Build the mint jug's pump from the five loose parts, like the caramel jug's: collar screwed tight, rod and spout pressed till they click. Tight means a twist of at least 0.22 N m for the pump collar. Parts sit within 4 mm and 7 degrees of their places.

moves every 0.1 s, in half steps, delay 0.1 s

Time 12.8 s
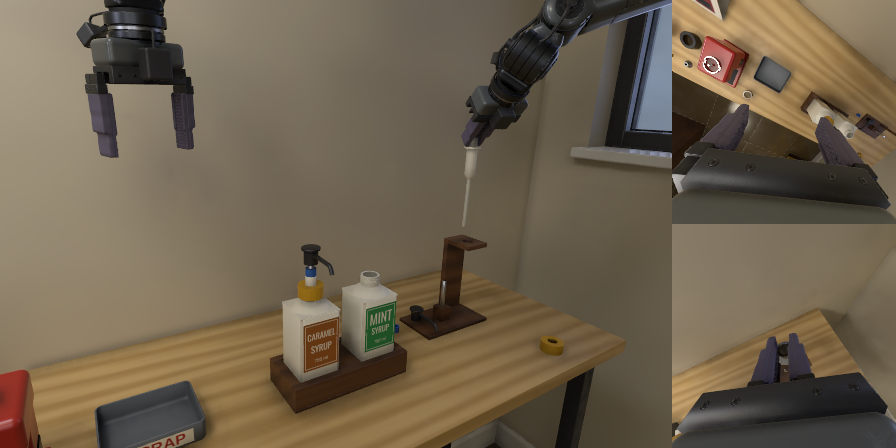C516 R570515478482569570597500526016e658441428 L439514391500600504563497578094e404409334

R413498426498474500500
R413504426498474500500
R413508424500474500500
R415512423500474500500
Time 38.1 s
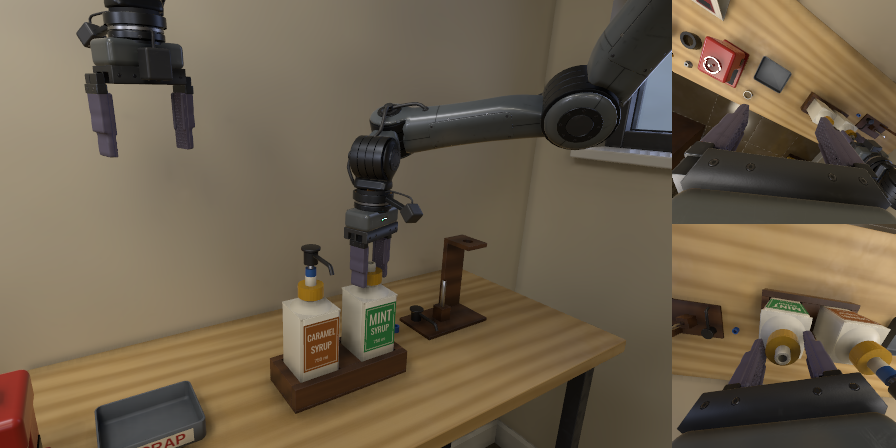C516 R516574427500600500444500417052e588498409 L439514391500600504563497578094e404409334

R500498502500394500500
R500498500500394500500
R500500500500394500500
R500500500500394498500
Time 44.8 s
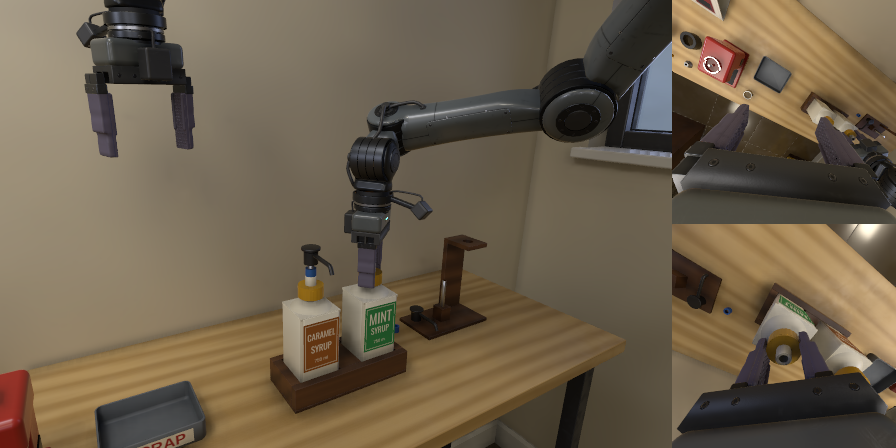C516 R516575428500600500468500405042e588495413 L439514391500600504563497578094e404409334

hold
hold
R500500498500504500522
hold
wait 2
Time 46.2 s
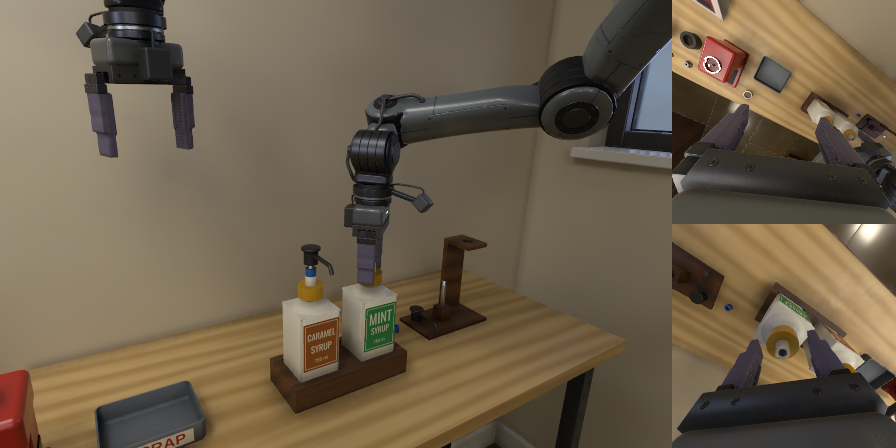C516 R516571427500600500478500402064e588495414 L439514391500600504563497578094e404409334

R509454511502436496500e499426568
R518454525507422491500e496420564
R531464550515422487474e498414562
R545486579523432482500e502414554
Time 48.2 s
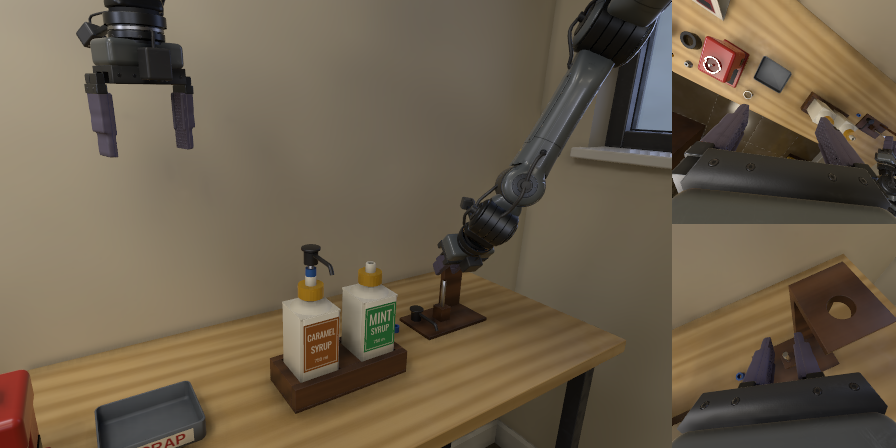C516 R563587476482569570597499525029e612467438 L439514391500600504563497578094e404409334

hold
hold
R496514498e503518490
R494530498e507534482
R498536496e507540478
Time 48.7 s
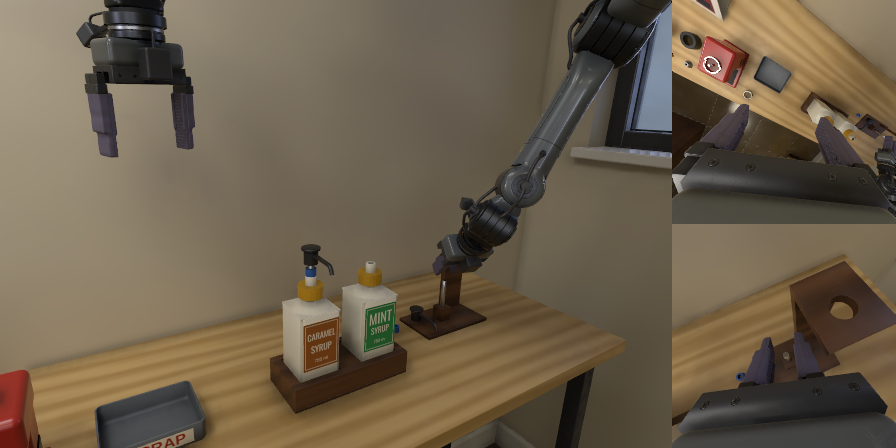C516 R562588476482569570597499525029e612469437 L439514391500600504563497578094e404409334

R500532500500500502500e507536478
R500528502e503530480
R500524500e501524484
R500514498e499514490
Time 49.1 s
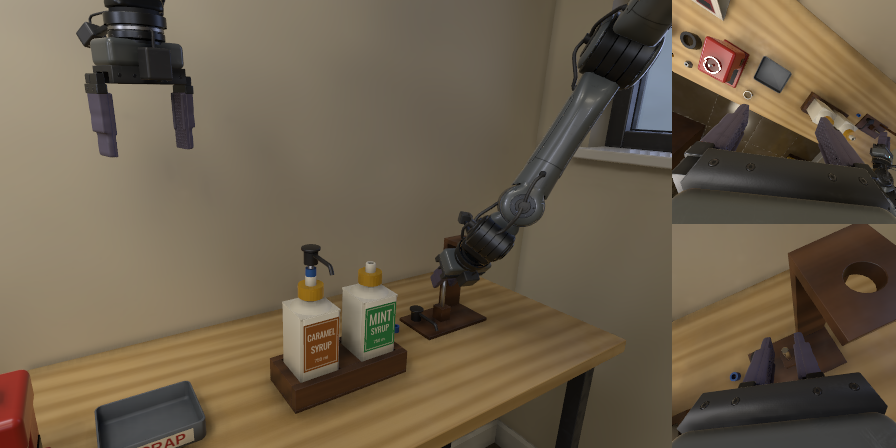C516 R562595476482569570597500525029e613477432 L439514391500600504563497578094e404409334

hold
hold
R500500500500500500470
hold
hold
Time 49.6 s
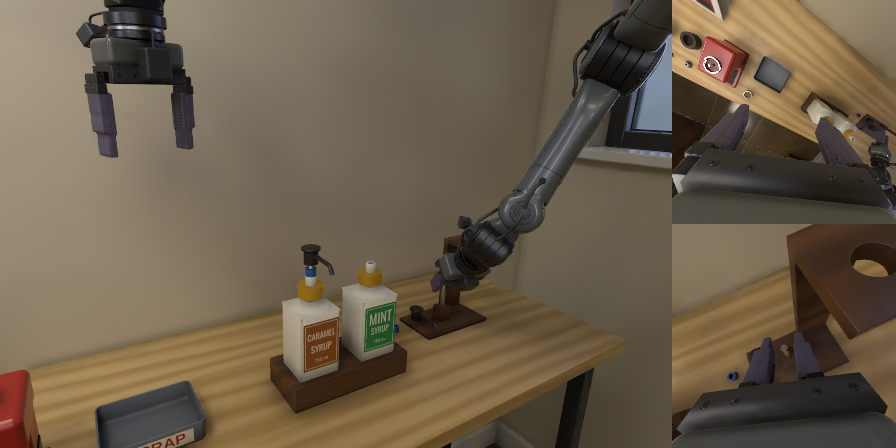C516 R562597475482569570597500525029e613479431 L439514391500600504563497578094e404409334

hold
hold
hold
hold
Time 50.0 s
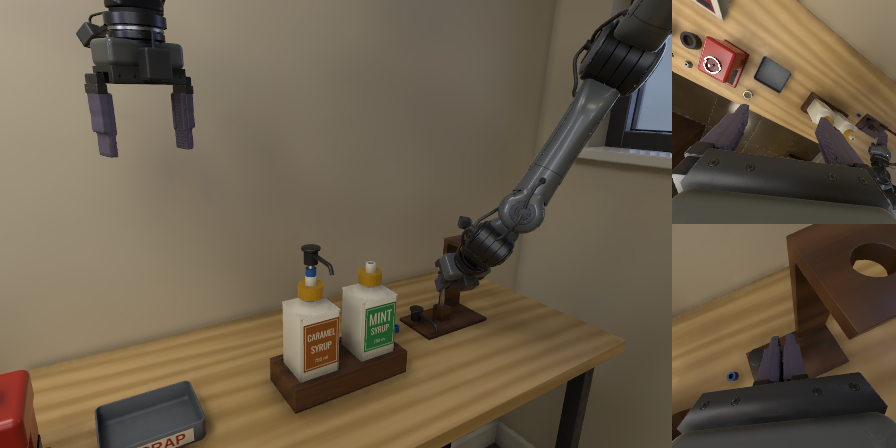C516 R562597475482569570597500525008e613479431 L439514391500600504563497578094e404409334

hold
R500480500e518490505
R500462500e537482508
R500452500e543476509
R498450498e545476507
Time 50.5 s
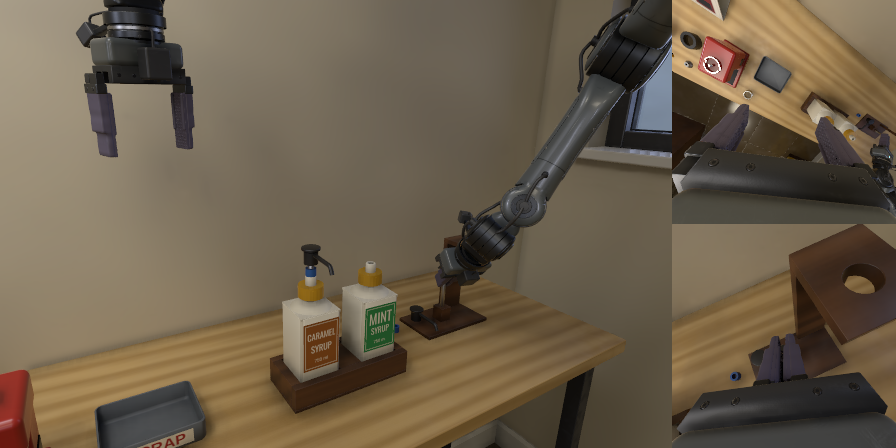C516 R562593475482569570597500525007e617477432 L439514391500600504563497578094e404409334

R489444493500496500500e548482501
R479442481500492500500e548486495
R464440464500488500500e534484500
R447436449500482500500e524484502
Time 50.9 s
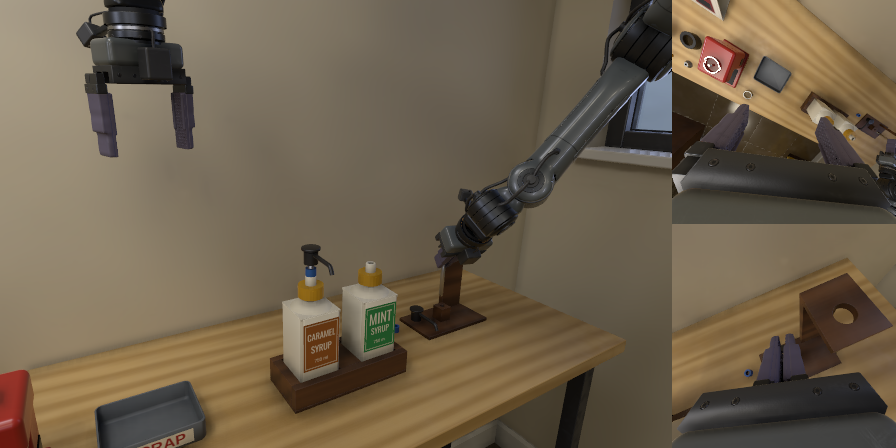C516 R560581473480570569596500528007e627472432 L439514391500600504563497578094e404409334

R436434444500478500500e516486503
R436434442500478500500e505482508
R436436440502478502500
R434438436500478502500
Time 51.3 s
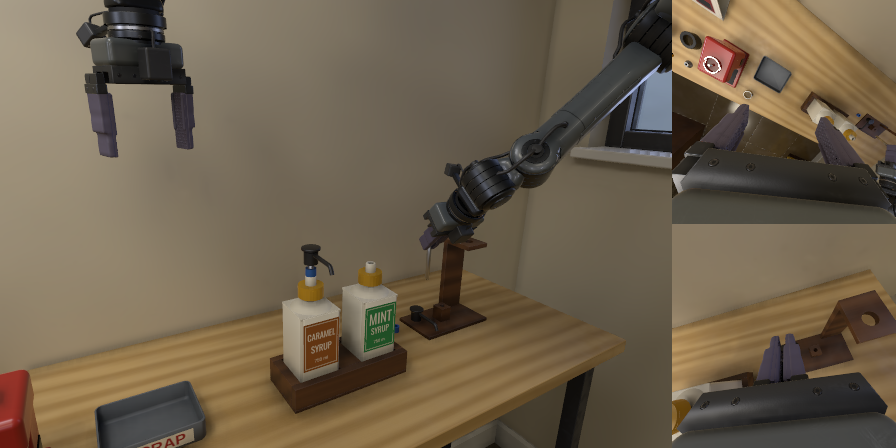C516 R547566461470570565591500542007e631468433 L439514391500600504563497578094e404409334

R431442434500476500500
R431444434500476500500
R429450433500476500500
R427454433500474500500
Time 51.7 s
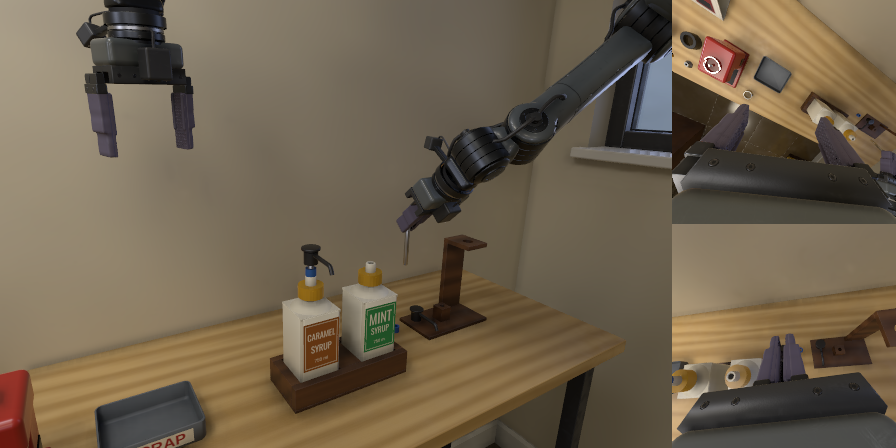C516 R532553447459569559582500558007e627465436 L439514391500600504563497578094e404409334

R434462436500476500500
R444470444500480500500
R459490459500486500500
R476506476498492500500
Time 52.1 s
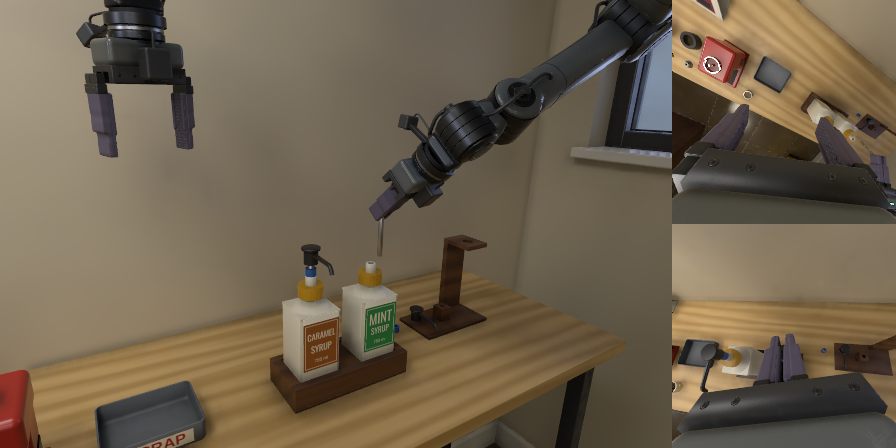C516 R518544433449569551570499571007e619465438 L439514391500600504563497578094e404409334

R489508491498496500500
hold
hold
hold
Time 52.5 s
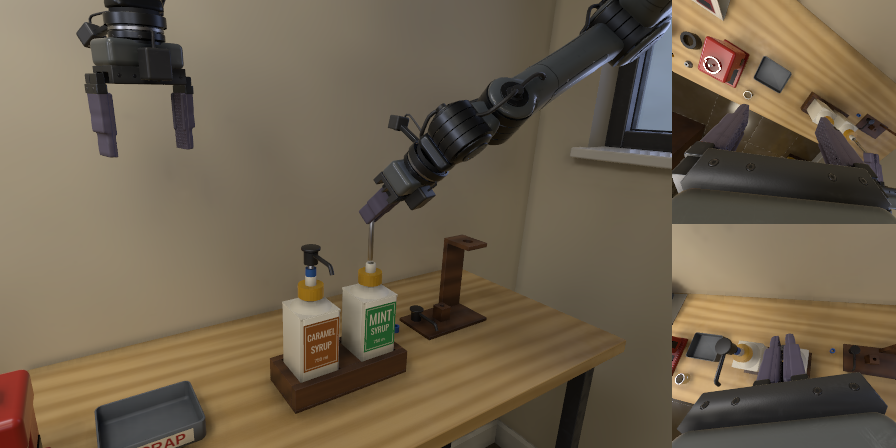C516 R514545430447570548567500574007e617466438 L439514391500600504563497578094e404409334

R502504500
R502506500
R502506500
R500506502
R500508502
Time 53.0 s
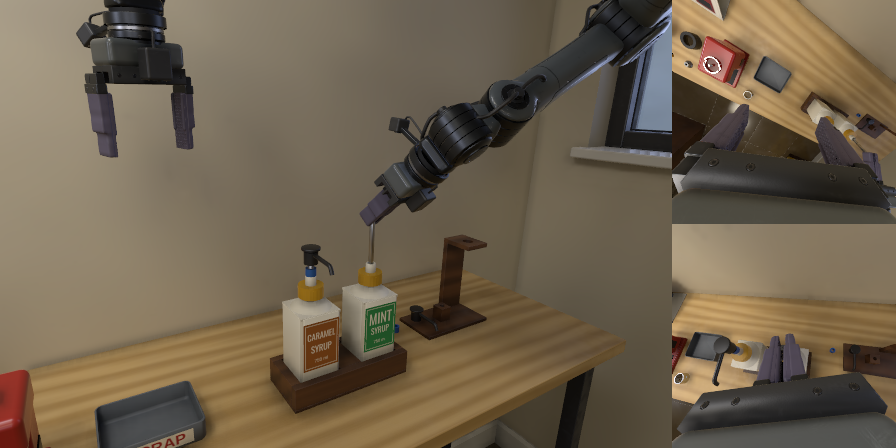C516 R515546429447570548567500574007e616466438 L439514391500600504563497578094e404409334

R500508500
hold
hold
R500500500
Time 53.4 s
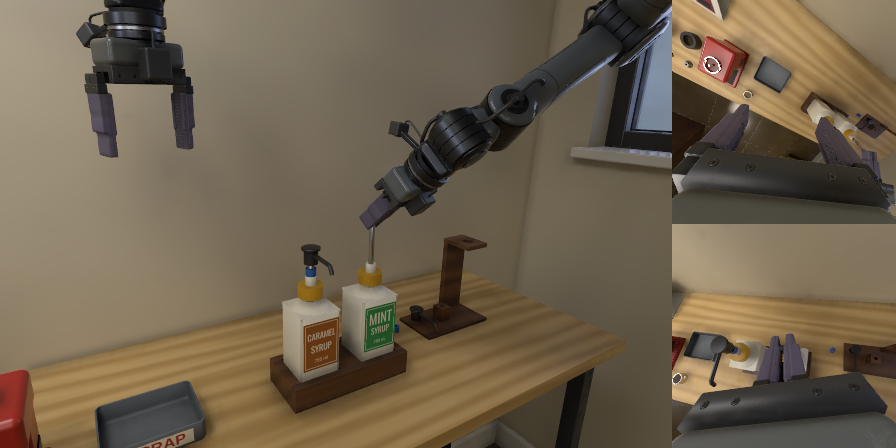C516 R515548430447570548567500574008e616467437 L439514391500600504563497578094e404409334

hold
R500502500
R500514500
R500528500
R500534500
R500536500
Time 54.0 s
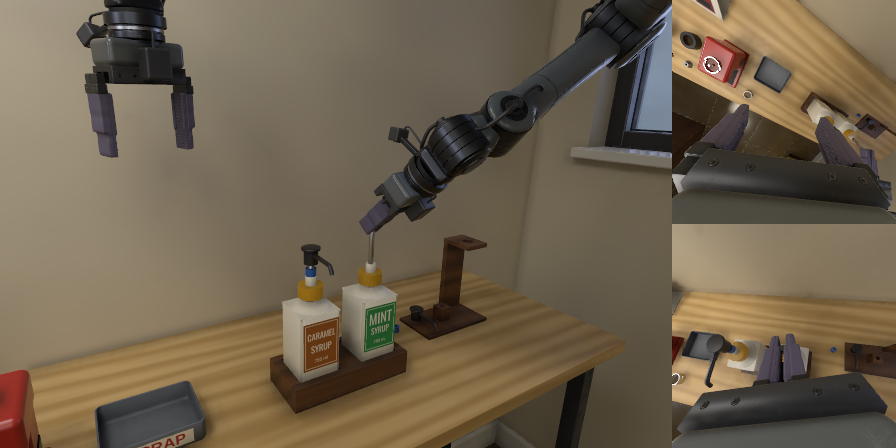C516 R515551430447570548567500574008e614467437 L439514391500600504563497578094e404409334

R500538500
R500534500
R500526500
R500520500
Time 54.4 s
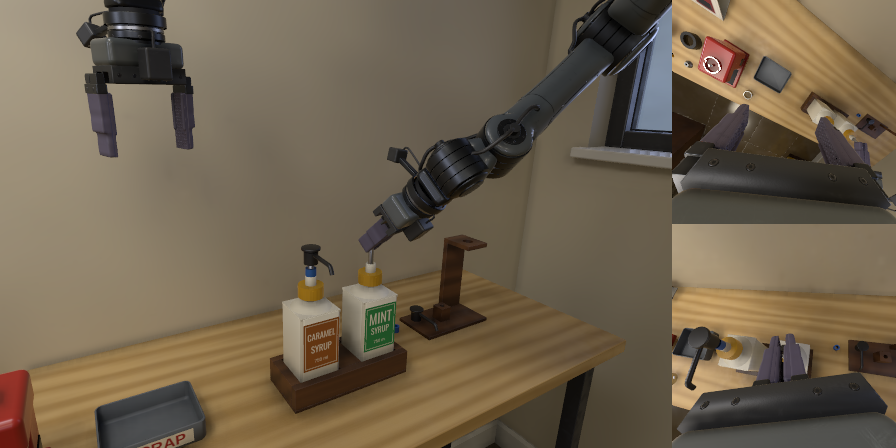C516 R515559430447570548567500574008e611470436 L439514391500600504563497578094e404409334

R500516500
R500514500
Re502510494
R500508500
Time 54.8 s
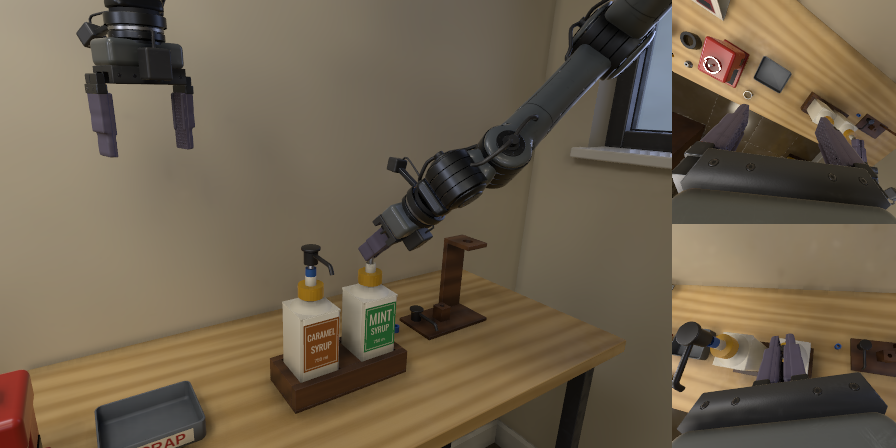C516 R515562430447570548567500574008e610472435 L439514391500600504563497578094e404409334

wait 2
R500504500
R500500500
R500498500
hold
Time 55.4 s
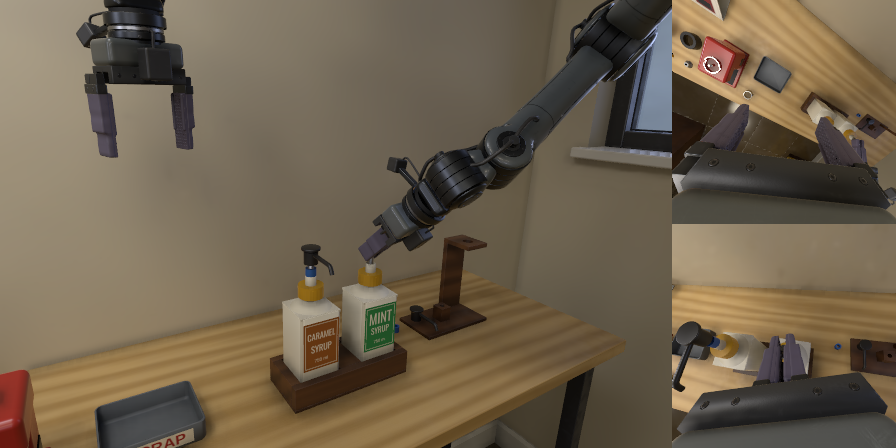C516 R515562430447570548567500574008e611472435 L439514391500600504563497578094e404409334

hold
R500498500500500500522
hold
hold
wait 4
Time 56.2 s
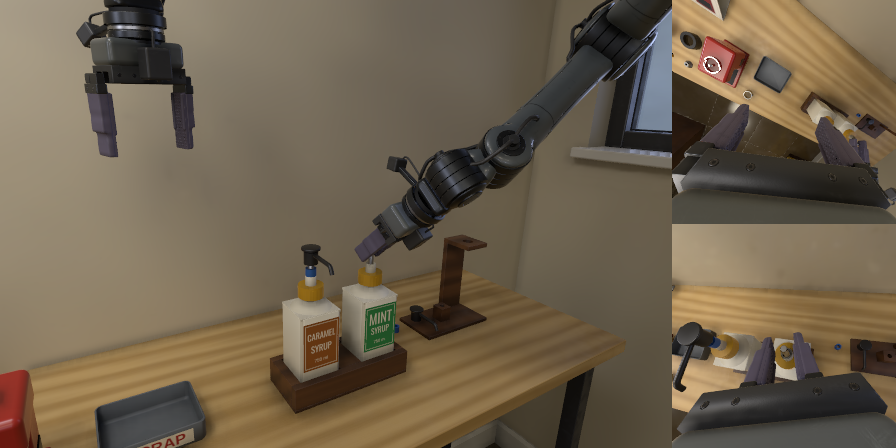C516 R515562430447570548567500574030e611472435 L439514391500600504563497578094e404409334

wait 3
R510488493
R519474487500500500505e526496500
R536468496e554500494
R551470509500502500510e570494491
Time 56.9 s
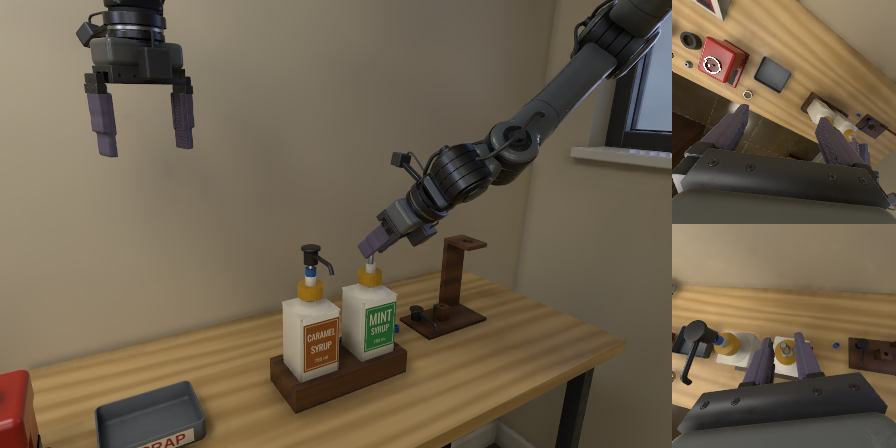C516 R517559428447570548567500574030e613472435 L439514391500600504563497578094e404409334

R568482528500510500500e579498483
R579498539500518502500e573500479
R578516533500526502500e556518470
R566530526502530500500e532532468
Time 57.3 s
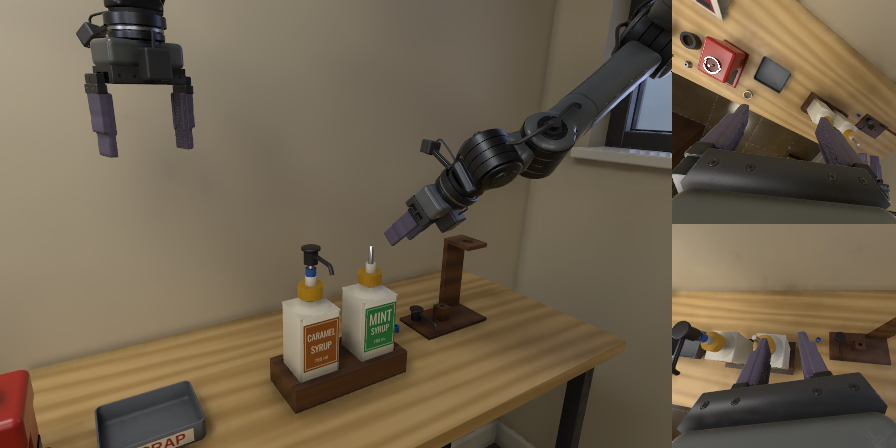C516 R531555433451570552573500569040e630471432 L439514391500600504563497578094e404409334

R542558529502526500500
R519578543500518500500
R501584548500512500500
R493586547500506500500
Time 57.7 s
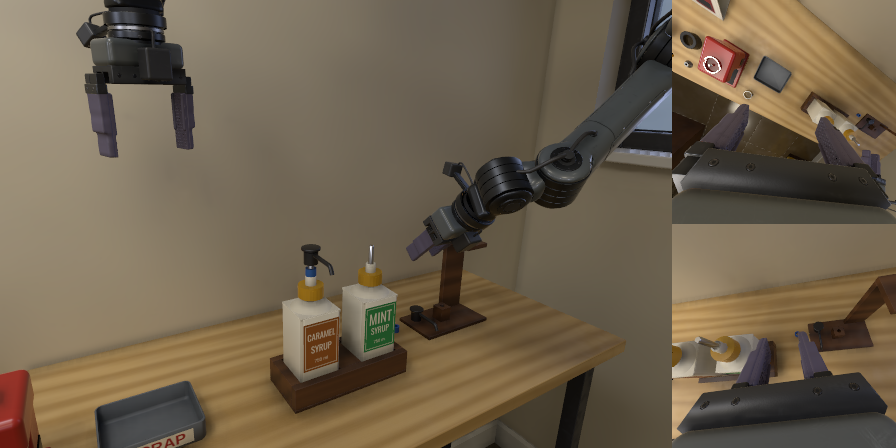C516 R541567441461569561584500554040e633478426 L439514391500600504563497578094e404409334

R487586545500504500500
R485584547
R481582545
R481582545
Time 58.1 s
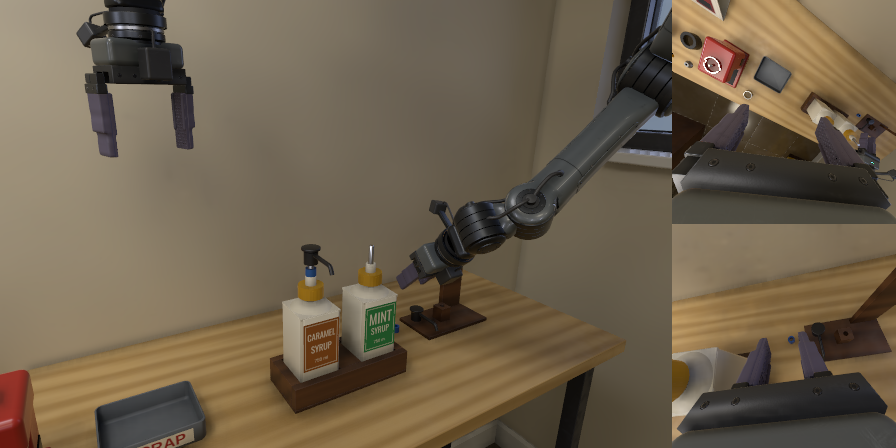C516 R539586451463569562586500551040e624487422 L439514391499600504563498578094e404409334

R483574541
R486564535
R490546527
R493530516
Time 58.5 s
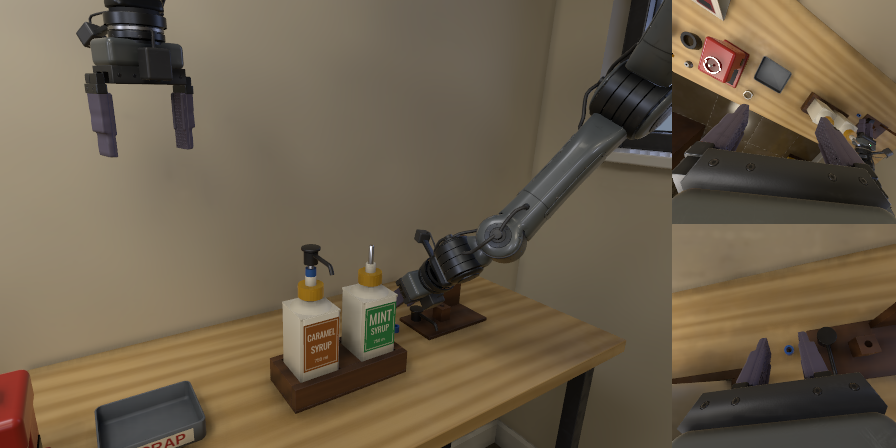C516 R535603461463569562586500551040e611495416 L439514391499600504563498578094e404409334

R499516508
hold
R500500502
hold
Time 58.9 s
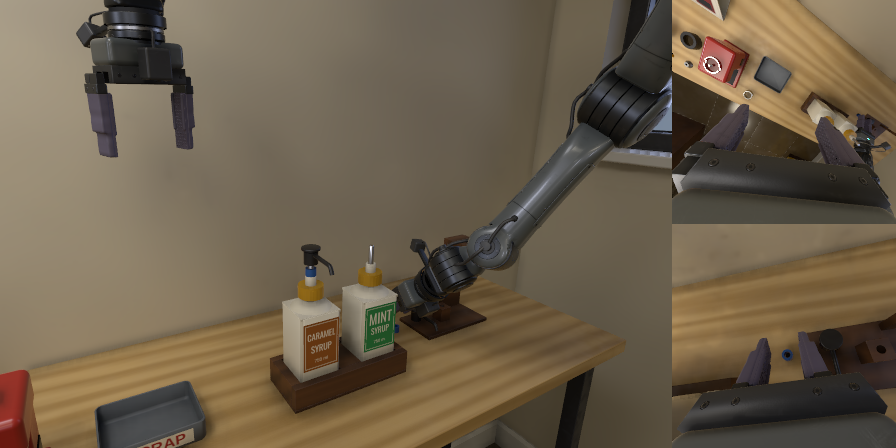C516 R534607463463569562586500551040e606497413 L439514391500600504563497578094e404409334

R498502500
R498518500
R498536500
R498540500
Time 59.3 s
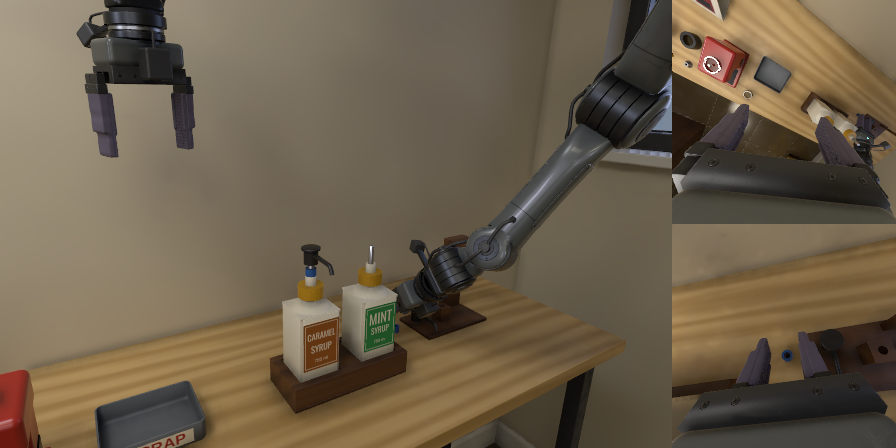C516 R534609463463569562586500551040e604498412 L439514391500600504563497578094e404409334

R500534500
R502520500
hold
hold
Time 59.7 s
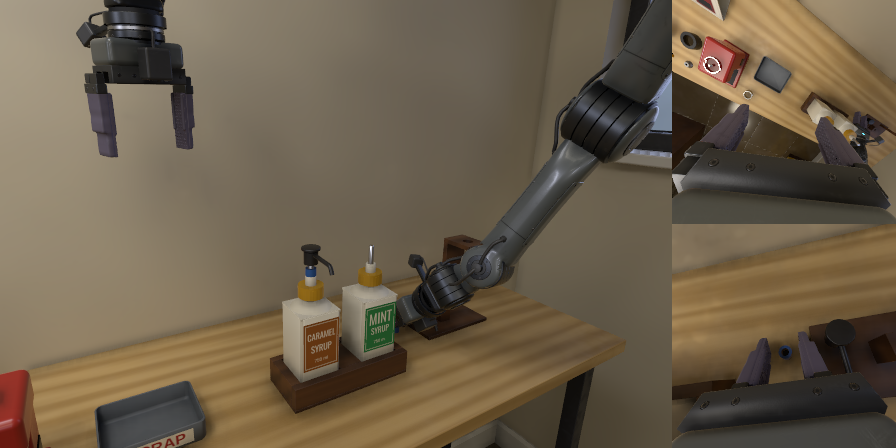C516 R533616463463569562586500551040e596502405 L439514391499600504563498578094e404409334

R500500502500500500460
hold
hold
hold
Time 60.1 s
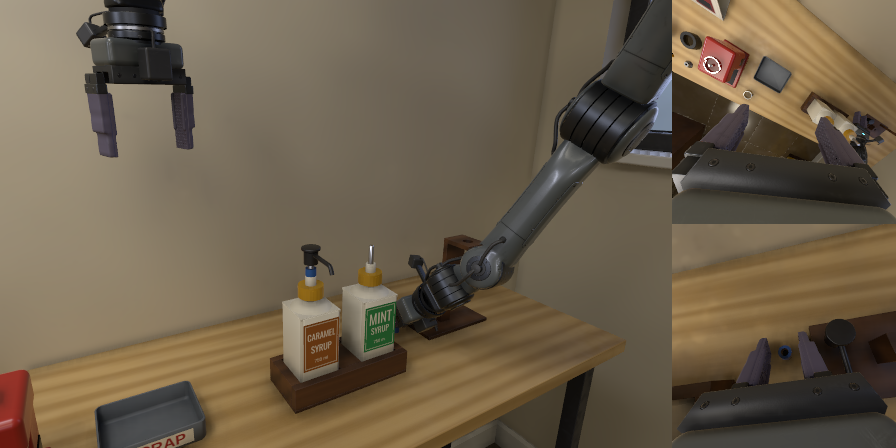C516 R534616464463569562586500551040e596502405 L439514391500600504563497578094e404409334

hold
hold
hold
hold
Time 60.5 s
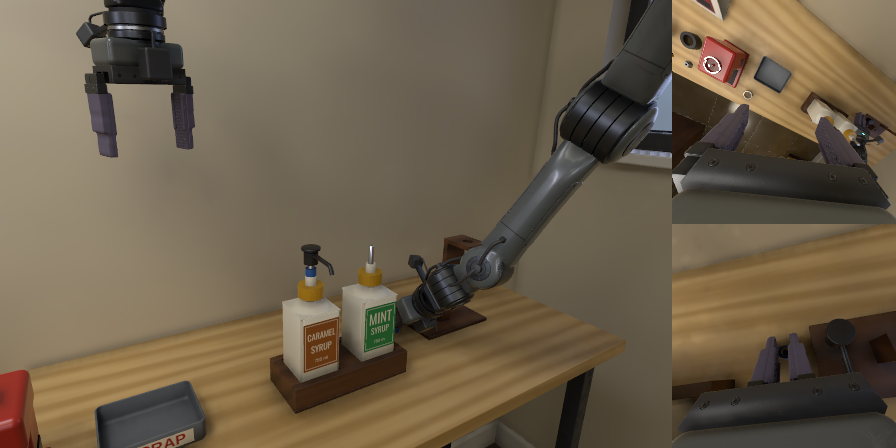C516 R533616463463569562586500551017e596502405 L439514391500600504563497578094e404409334

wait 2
R500482500
R500460498
R504438494500498500500
R503424482500496500500
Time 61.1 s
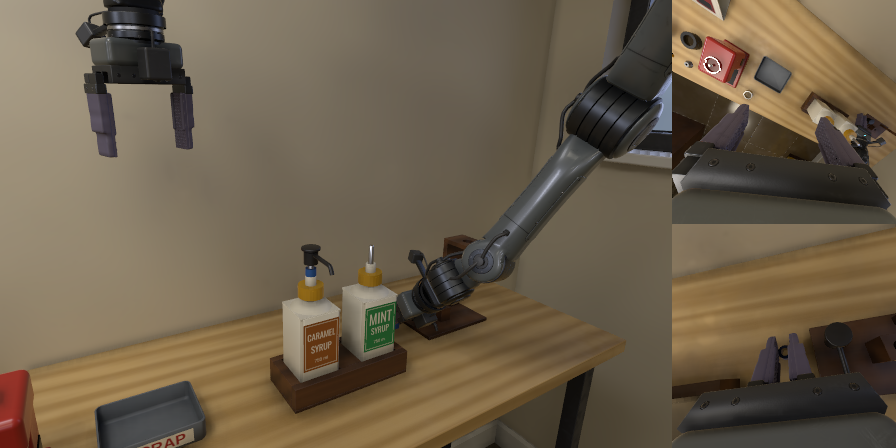C516 R533612463464569562586500551016e601500409 L439514391500600504563497578094e404409334

R502414474500494500500e570450553
R500408468500492500500e563446550
R500404464500490500500
R497404460500490500500
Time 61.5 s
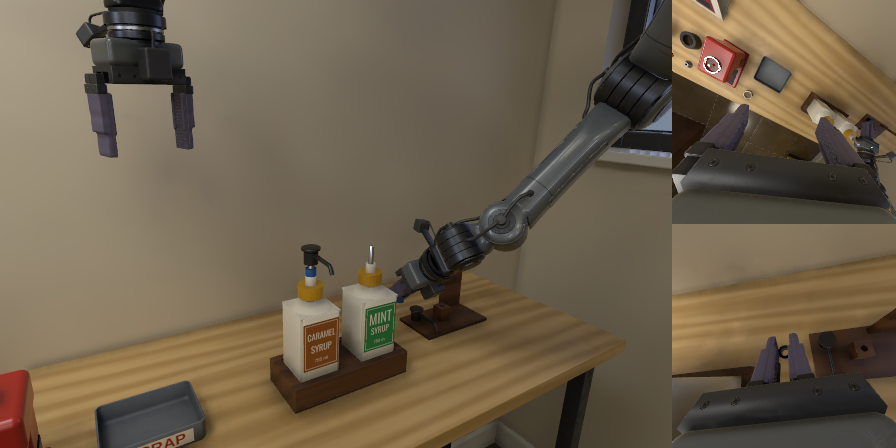C516 R534593458461569561584499554016e617489421 L439514391500600504563497578094e404409334

R493406460500490502500
R489406461500490502500
R483410457500488500500
R473414452500486500500
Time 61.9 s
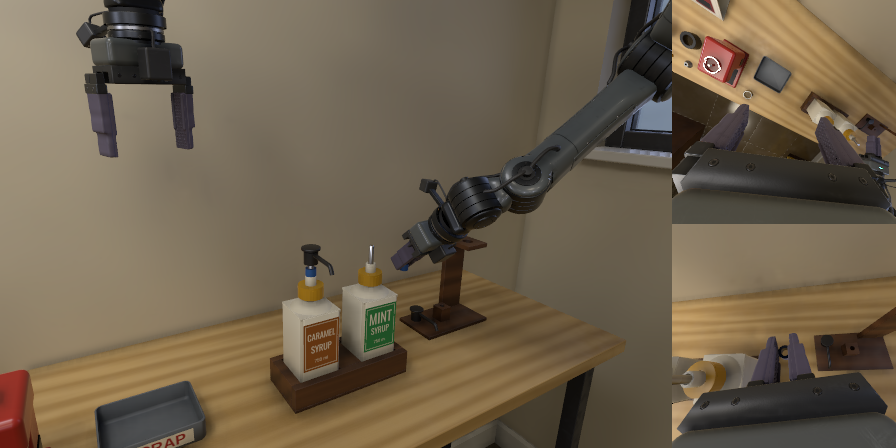C516 R533571449456569557579500561016e628479427 L439514391500600504563497578094e404410334

R456424447500484500500
R446438443500484500500
R436458448500484500500
R439478454500484500500
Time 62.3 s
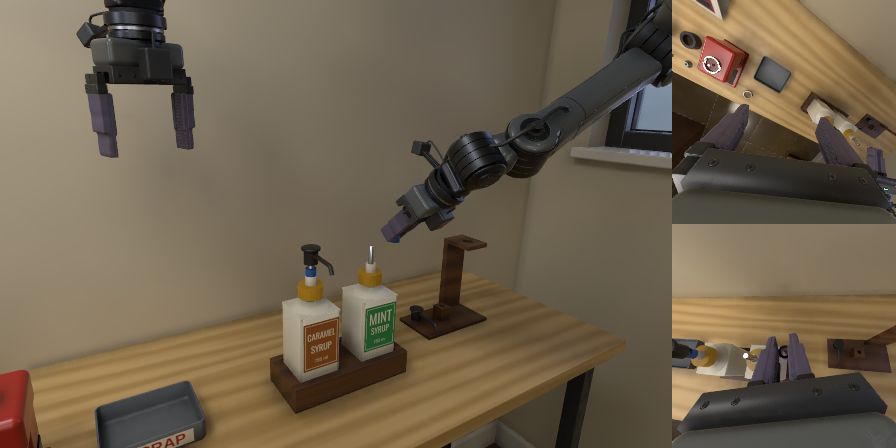C516 R524554437450569552572500569016e629474430 L439514391500600504563497578094e404409334

R454500467500488500500
R475512482500494500500
R489512493
hold
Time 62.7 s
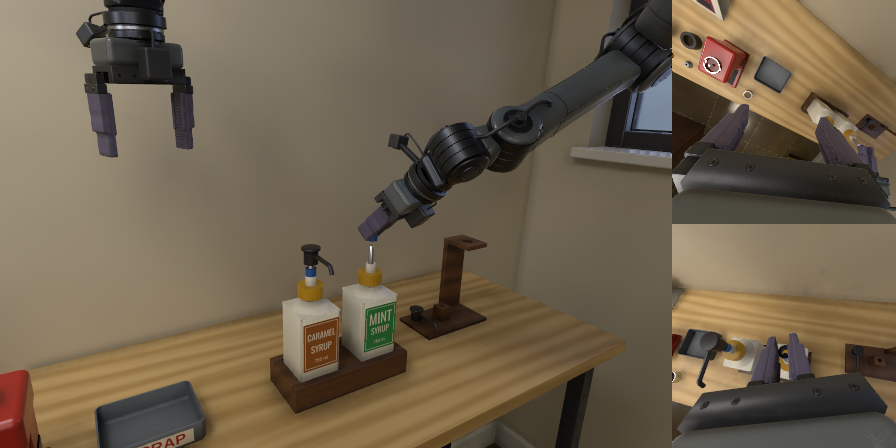C516 R514553430446569548566499575016e621477431 L439514391499600504563497578094e404409334

hold
hold
R502500500
R504502500
R502506500
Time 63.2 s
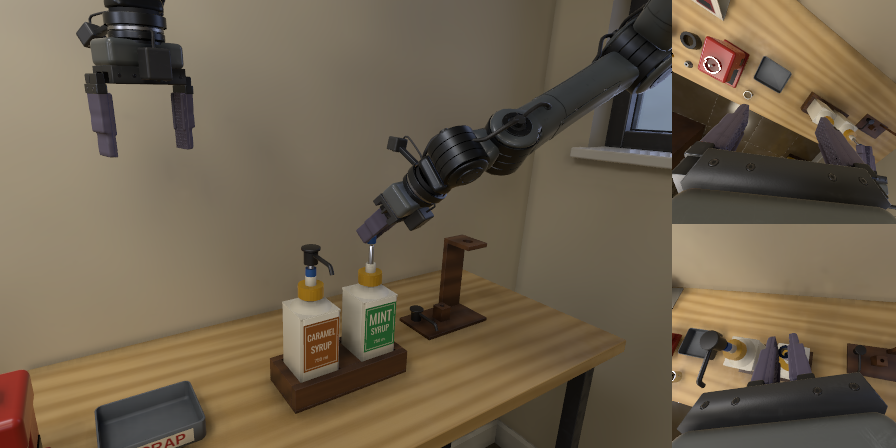C516 R514554430446569547566500575016e621477431 L439514391500600504563497578094e404409334

R500508500
R500508500
R500508500
hold
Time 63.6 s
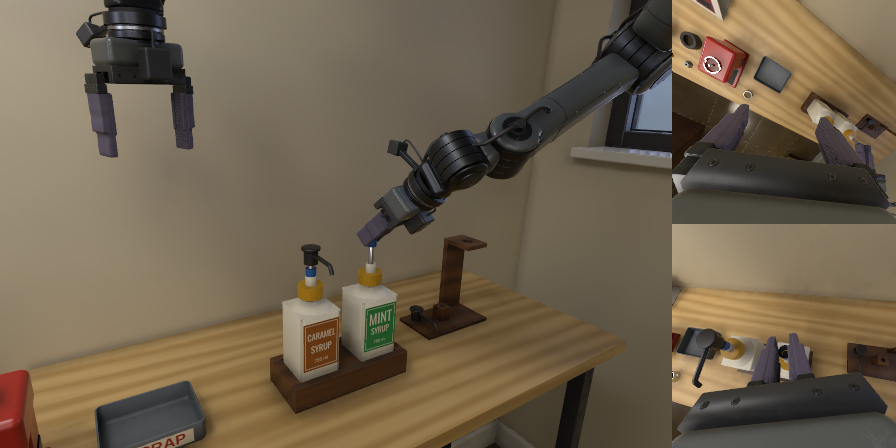C516 R515555430446569547566500575016e621477430 L439514391500600504563497578094e404409334

hold
hold
R500514500
R500526500
R500526500
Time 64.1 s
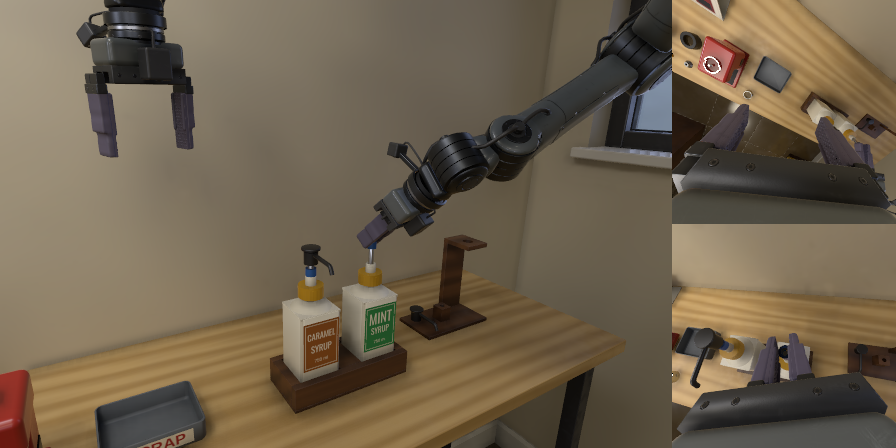C516 R514557430446570547566500575016e620478430 L439514391500600504563497578094e404409334

R500522500
R502520500
R500516500
hold
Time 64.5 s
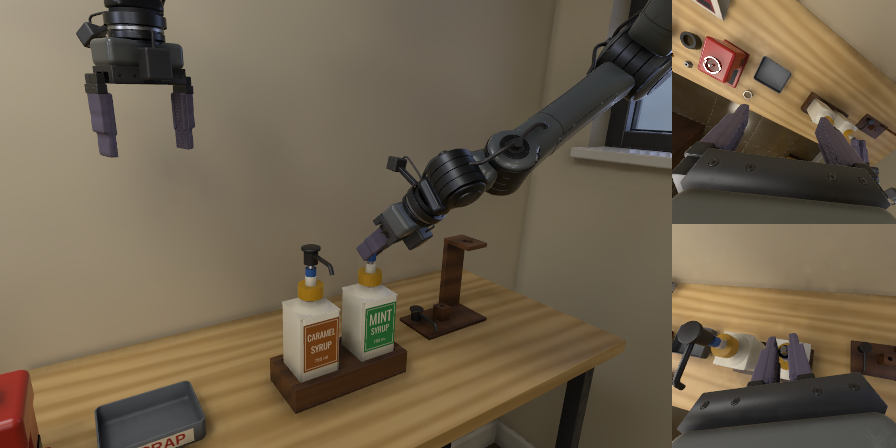C516 R515562430446569547566500575016e618480429 L439514391500600504563497578094e404409334

hold
hold
R500500500500500500522
hold
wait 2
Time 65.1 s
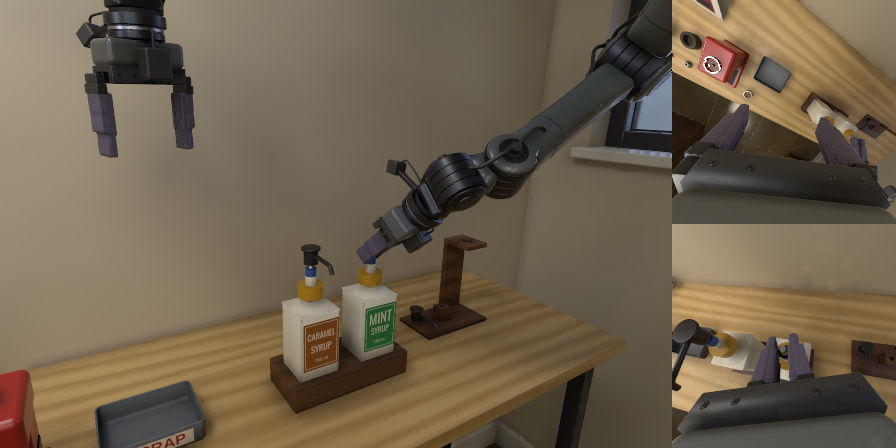C516 R514563430446569547566500575016e618480429 L439514391500600504563497578094e404409334

hold
R500500500
hold
hold
R506484496
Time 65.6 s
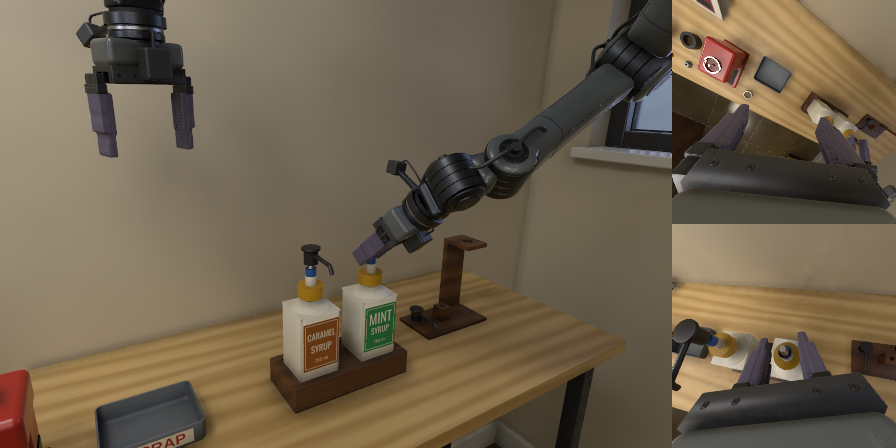C516 R514563430446569547566500575038e618480429 L439514391500600504563497578094e404409334

R513464489500500500506
R525450482e525472512
R536450476500502500511e529472512
R557488476500508500500e524490500
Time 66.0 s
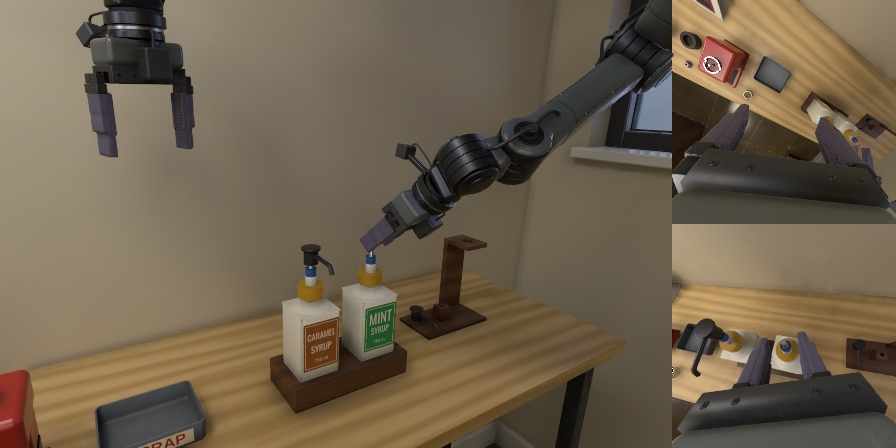C516 R518555427446569548566500575041e622477430 L439514391500600504563497578094e404409334

R573536481500514500500e532526474
R572564501500518500500e543548451
R566574526500520500500e537540455
R551572551500520500500
